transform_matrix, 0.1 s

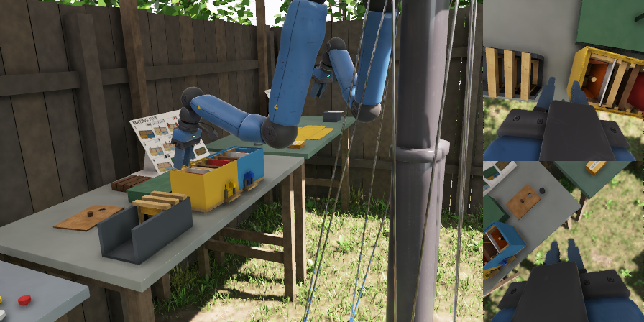R 448 -433 343, 51 -16 -85, -31 -95 0, 19. L 549 259 184, 30 6 -95, 21 -98 0, 34. Base. Camera -438 1061 505, 65 -72 -25, -75 -66 -6
right matrix: 0.804 -0.312 0.506 0.448 -0.265 -0.950 -0.164 -0.433 0.532 -0.002 -0.847 0.343; gripper: 0.019
left matrix: 0.929 0.211 0.303 0.549 0.201 -0.977 0.064 0.259 0.310 0.001 -0.951 0.184; gripper: 0.034
base: 0.000 0.000 0.000

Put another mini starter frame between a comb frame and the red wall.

right matrix: 0.804 -0.312 0.506 0.448 -0.265 -0.950 -0.165 -0.433 0.532 -0.001 -0.847 0.343
left matrix: 0.926 0.226 0.301 0.533 0.214 -0.974 0.073 0.307 0.310 -0.004 -0.951 0.183
